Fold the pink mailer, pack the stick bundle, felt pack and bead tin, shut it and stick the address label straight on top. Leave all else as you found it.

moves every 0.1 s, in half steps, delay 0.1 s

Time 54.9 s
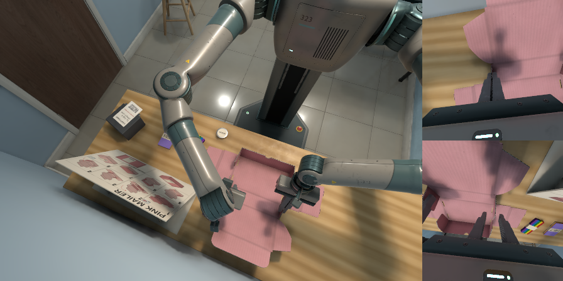C567 R500704290514593535408500539036e462629345 L551718269486593465407501538002e632611280

R500504504 L507498518460500517500
R506532514 L506500514472500513500
R511562526
R513586534
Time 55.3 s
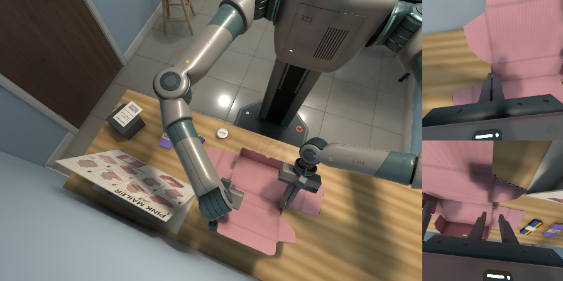C567 R500707290514593535408499538036e461630346 L552717271478582446407500538002e633616280

R515588534
R513564524e502534506 L500504502
R512534512
hold
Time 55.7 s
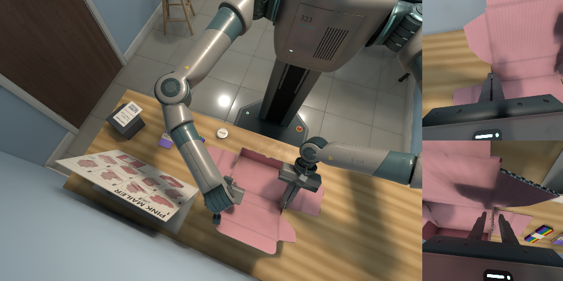C567 R502720295514593535408499538036e460638348 L552717271478581446407500538002e633617280

hold
hold
R500498502500500500464
hold
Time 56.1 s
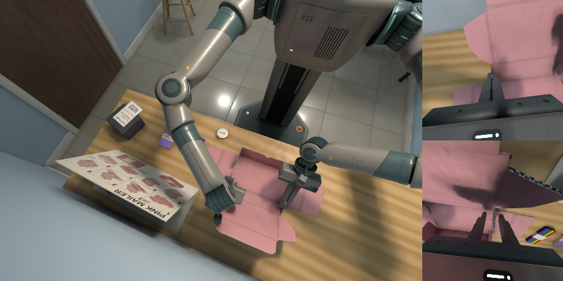C567 R503721295514593535408499538036e460638348 L552717271478581446407500538002e633616280

hold
hold
hold
hold
L500504502498500500528
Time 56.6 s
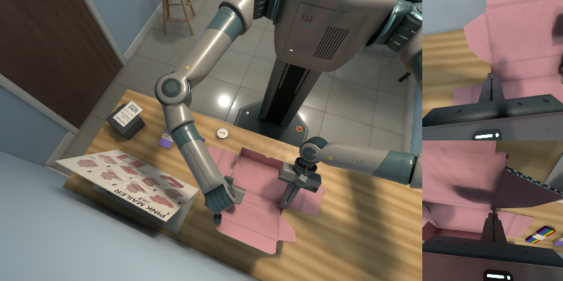C567 R502721295514593535408499539002e460638348 L552717271478581446407500538002e633616280

hold
hold
hold
L502478516506500498500
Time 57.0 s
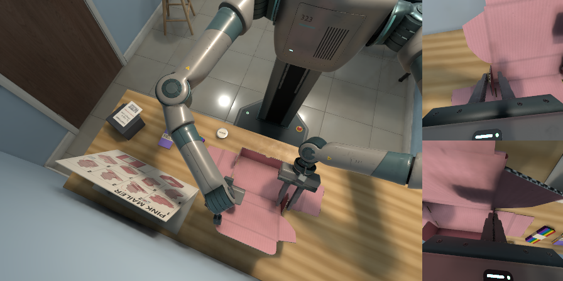C567 R502721295514592536408499538002e460638348 L552718271478581445407500538030e632617280

L505444544516500494500e500438504
R502500504490500504500 L522420555526500491500
R502500508478500509500 L553422544530500487500
R504502510466500513500 L588446514532500485470
